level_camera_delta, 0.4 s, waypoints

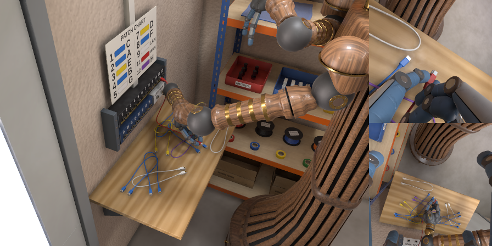R 384 662 1341, 13 97 -21, -71 -5 -70, 195, tips 0 -110 179, 109 0 179, 0 109 179, -109 0 179. L 130 1176 1202, 50 79 -36, 62 -61 -48, 0, tips 0 -20 150, 13 -2 181, 0 24 107, -13 -2 182. Base. Camera 1254, 3 66 75, 100 -5 0

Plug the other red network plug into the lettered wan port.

R500500500t500500500i500500500m500500500r500500500 L501470508509479489500t500494493i488500494m500502506r511500494 B500500500
